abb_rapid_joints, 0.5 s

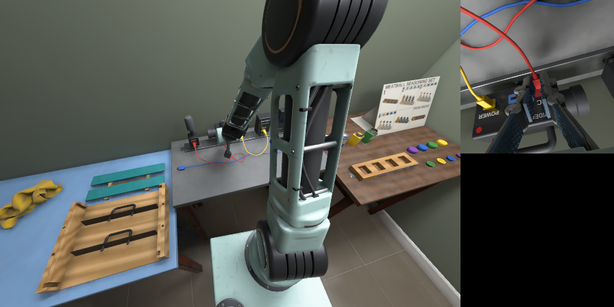R joints 5 22 13 132 31 -10 -31, 537 60 77, 57 6 -82, -9 100 1, 11. Torso joints 388. Camera -4 122 639, 63 -11 -77, -17 -99 0
MoveAbsJ [4.6,22.1,13.2,132.1,30.8,-10.2,-30.7], vmax, fine, tool0;
g_MoveTo 11.0;
Set_torso [388.0];

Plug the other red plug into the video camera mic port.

MoveAbsJ [2.5,23.4,10.9,129.4,32.0,-8.8,-31.7], vmax, fine, tool0;
g_MoveTo 0.2;
